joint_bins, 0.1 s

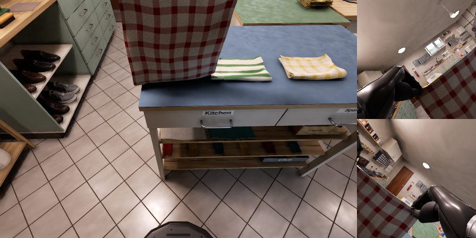R joints 123 47 -86 105 46 -53 63, 604 -134 1259, 72 18 -67, 65 17 74, 0, tips 16 39 125, 22 51 126, 3 48 126, -13 47 122, -28 49 109. L joints 105 43 -62 104 44 -61 50, 608 135 1259, 72 -20 -67, -64 18 -74, 0, tips 15 -42 126, 21 -52 126, 4 -51 127, -13 -47 122, -28 -49 109. Torso joints 227. Base. Head 0 46. Camera 125 0 1307, 62 0 -79, 0 -100 0

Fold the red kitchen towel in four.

132 125 129 120 135 128 123 0 128 128 128 128 128 128 128 128 128 128 128 128 128 128 128 133 125 129 121 132 127 123 0 128 128 128 128 128 128 128 128 128 128 128 128 128 128 128 128 128 128 128 128 128
